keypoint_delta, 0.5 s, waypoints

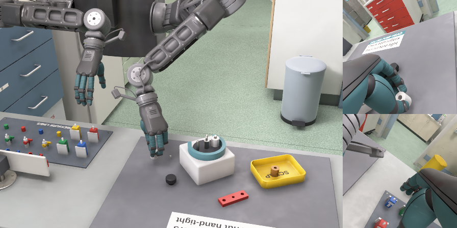R -258 576 1130, 0 100 0, -27 0 -96, 96, tips 15 -12 123, 21 106 124, 4 106 125, -13 107 122. L -78 697 985, 0 100 0, -42 0 91, 14, tips 16 -33 124, 24 -62 125, 6 -63 126, -10 -41 65. Camera 753, -2 50 86, 100 3 0

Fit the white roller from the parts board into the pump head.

L548427481504500487495500514t501488497i499504499m500509497r500499494
